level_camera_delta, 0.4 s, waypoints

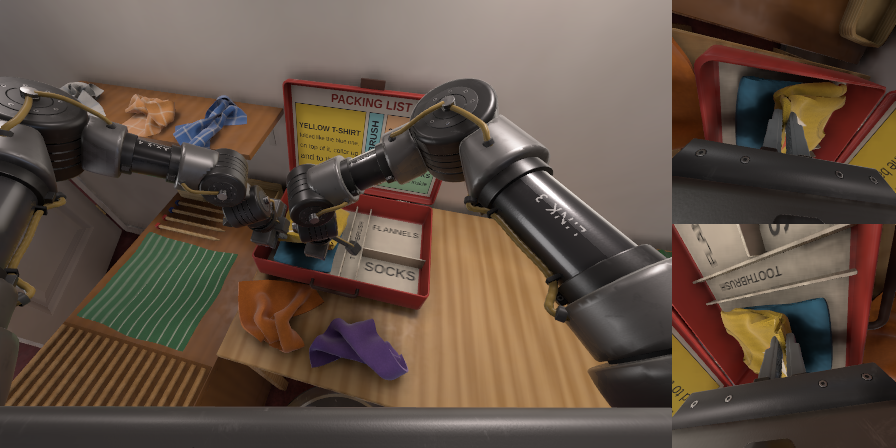R -33 590 401, 2 92 40, -25 39 -89, 8. L -144 589 430, 16 92 36, 22 -39 89, 7. Base. Head 0 52. Camera 686, 0 79 62, 100 0 0

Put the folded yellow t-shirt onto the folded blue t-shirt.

R496516486506500498499 L497515484505500499499 B500500500
